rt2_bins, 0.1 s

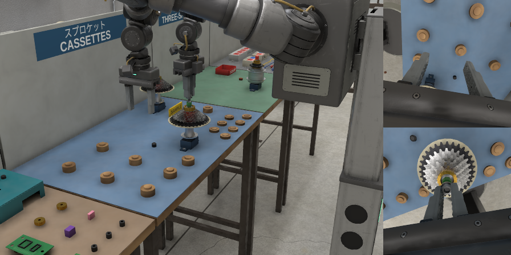R 467 9 197, 0 0 -100, -19 -98 0, 14. L 499 253 217, 0 0 -100, 100 0 0, 60. Base. Camera -190 1253 648, 43 -82 -38, -89 -46 0

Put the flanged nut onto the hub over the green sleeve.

0 128 128 126 128 128 128 255 128 128 128 128 128 128 115 128 128 128
